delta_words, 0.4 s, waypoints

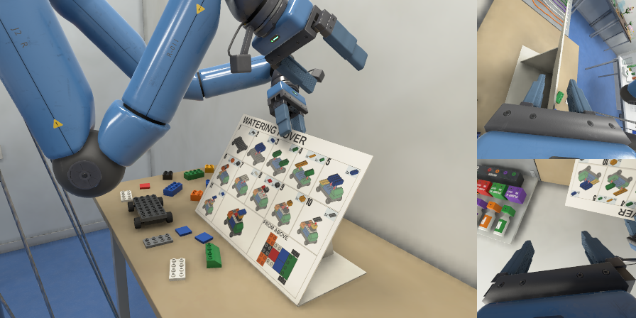R 146 38 554, 79 58 19, -50 44 75, 94. L 129 193 760, 7 63 -78, -73 -50 -47, 45. Base. Camera 449, 1 32 95, 100 -3 0

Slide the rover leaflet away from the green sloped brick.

R right 0 L down 1 near 1 close 40 B500500500
